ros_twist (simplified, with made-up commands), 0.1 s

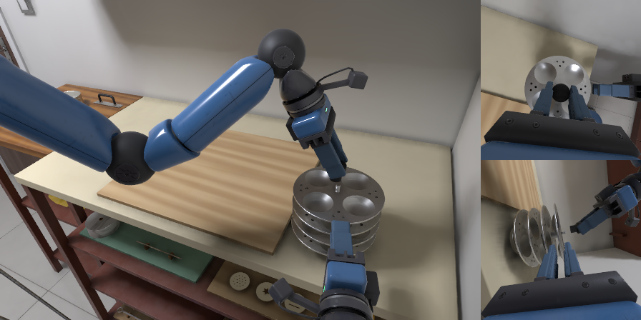R 608 -114 129, 58 81 0, 0 0 100, 17. L 666 -20 192, 34 -32 -88, -68 -73 0, 32. Base. Camera 330 -399 550, 30 76 -57, 91 -41 -7

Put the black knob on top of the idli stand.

right_twist: {linear: {x: -0.012, y: -0.011, z: 0.008}, angular: {x: 0.00, y: 0.00, z: 0.00}}
right_gripper: {position: 0.017}
left_twist: {linear: {x: 0.009, y: -0.007, z: -0.040}, angular: {x: 0.00, y: 0.00, z: 0.00}}
left_gripper: {position: 0.000}
cmd_vel: {linear: {x: 0.000, y: 0.000}, angular: {z: 0.00}}
